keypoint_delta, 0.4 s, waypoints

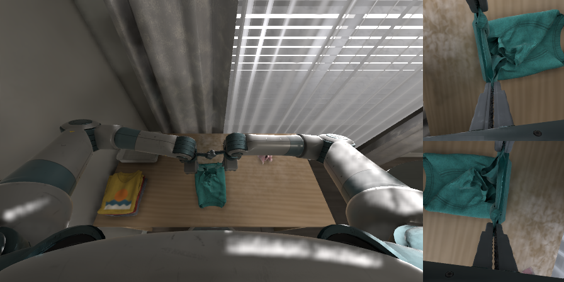R 69 665 327, -7 98 19, -3 -20 98, 4. L -79 665 316, 5 98 21, 5 20 -98, 4. Base. Head 0 54. Camera 1591, 0 82 58, 100 0 0

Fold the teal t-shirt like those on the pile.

R500502494500499504500501496 L502502496500499504500501496 B500500499 E497501
